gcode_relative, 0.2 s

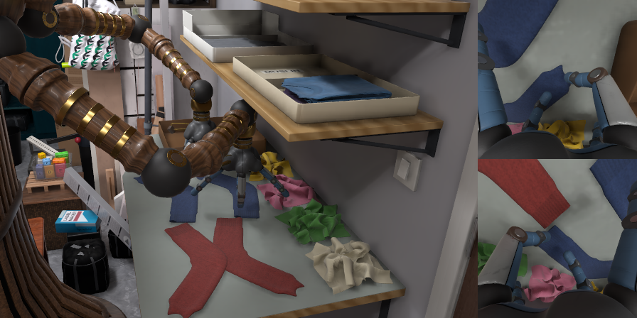R 672 -63 860, -1 -1 -100, 19 98 -1, 45, tips 0 -32 179, 146 0 158, 0 32 178, -146 0 158. L 592 239 846, 0 0 -100, -68 73 0, 44, tips 0 33 179, 146 0 157, 0 -31 179, -146 0 158. Camera 379 -1275 1552, 21 89 -41, 98 -22 3

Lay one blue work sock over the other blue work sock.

T1 G91 G1 X16.7 Y7.2 Z-10.5 A0.3 B0.1 C-0.3 S44.8
T2 G91 G1 X4.4 Y0.6 Z-9.3 A0.0 B0.0 C0.0 S44.3
